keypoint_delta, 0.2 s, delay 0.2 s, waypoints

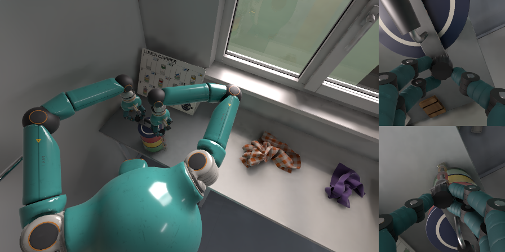R -103 788 470, 0 100 -1, -80 0 -60, 15, tips 0 -18 145, 12 16 149, -12 13 149. L -238 788 545, 1 100 1, -83 2 -55, 16, tips 0 19 147, 12 -19 150, -12 -8 147. Base. Camera 997, 3 85 53, 100 -4 0

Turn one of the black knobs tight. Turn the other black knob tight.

R498500500489499492511499509t500518492i500488496m500488495 L506500499517500458480501537t500512499i500490497m500480499 B500500501
